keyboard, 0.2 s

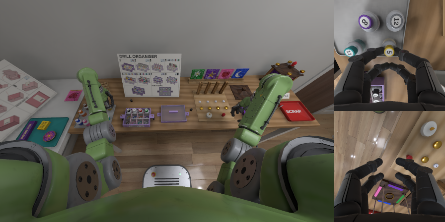R 418 567 313, 0 100 0, -50 0 87, 26, tips 18 -21 146, 18 21 147, -18 21 147, -18 -21 147. L -395 632 438, 0 100 0, -2 0 100, 15, tips 18 15 146, 18 -16 146, -18 -6 142, -18 6 143. Base. Camera 685, 0 85 52, 100 0 0

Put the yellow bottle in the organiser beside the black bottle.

L> r2 x15 thumb 0 3 1 index 0 -3 2 middle 0 -3 1 ring 0 3 1
